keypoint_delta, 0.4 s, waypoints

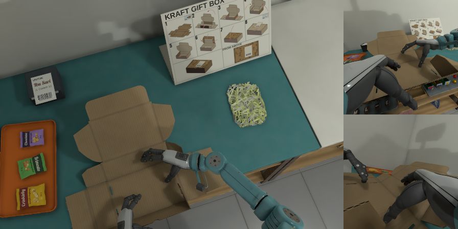R -54 1297 324, -65 73 -22, -71 -47 53, 96, tips 18 -10 122, 21 106 124, 4 106 125. L -92 1289 171, 52 78 34, 38 14 -91, 96, tips 15 11 123, 21 -106 124, 4 -107 125. Base. Camera 1338, 0 93 38, 100 0 0

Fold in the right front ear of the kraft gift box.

R501504499498500502499498501t495499499i500501500m500500500 L489495529501499499501500499t500500500i500500500m500500500 B500500500
